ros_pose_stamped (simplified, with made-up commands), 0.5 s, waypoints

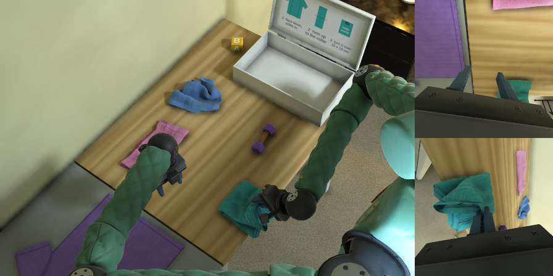R 504 -25 85, 72 2 -70, 70 3 72, 4. L 720 140 162, 0 -1 -100, -17 -98 1, 59. Base. Camera 0 697 1670, 41 -41 -81, -75 -66 -4
right_pose: {position: {x: 0.5037, y: -0.0251, z: 0.0850}, orientation: {x: 0.639, y: 0.663, z: 0.279, w: 0.273}}
right_gripper: {position: 0.0039}
left_pose: {position: {x: 0.7197, y: 0.1399, z: 0.1622}, orientation: {x: 0.996, y: -0.087, z: -0.001, w: 0.003}}
left_gripper: {position: 0.0589}
base: {forward: 0.0000, left: 0.0000, turn_left: 0.000}

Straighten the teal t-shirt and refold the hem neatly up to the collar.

right_pose: {position: {x: 0.5374, y: -0.0299, z: 0.1390}, orientation: {x: 0.674, y: 0.700, z: 0.169, w: 0.166}}
right_gripper: {position: 0.0011}
left_pose: {position: {x: 0.7196, y: 0.1401, z: 0.1622}, orientation: {x: 0.996, y: -0.086, z: -0.002, w: 0.003}}
